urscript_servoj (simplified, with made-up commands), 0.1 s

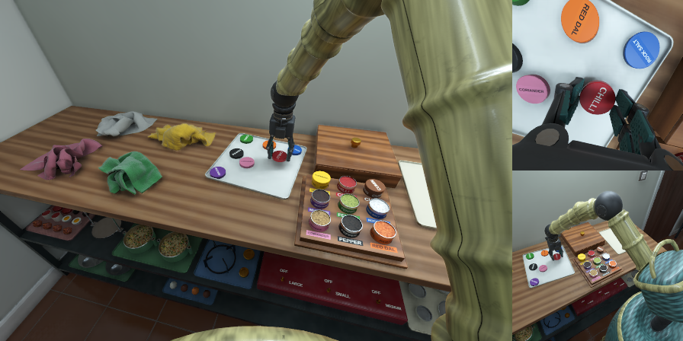R joints 135 -7 10 90 -3 -45 26, 817 -73 874, 0 -1 -100, -21 -98 0, 56. Torso joints 526. Base. Head 1 41. Camera 135 2 1382, 75 2 -66, 2 -100 0
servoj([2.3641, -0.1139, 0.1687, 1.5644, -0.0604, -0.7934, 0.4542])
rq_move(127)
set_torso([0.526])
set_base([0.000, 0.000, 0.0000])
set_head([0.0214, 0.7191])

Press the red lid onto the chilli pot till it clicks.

servoj([2.4348, -0.0684, 0.1529, 1.6500, -0.0718, -0.7862, 0.4239])
rq_move(149)
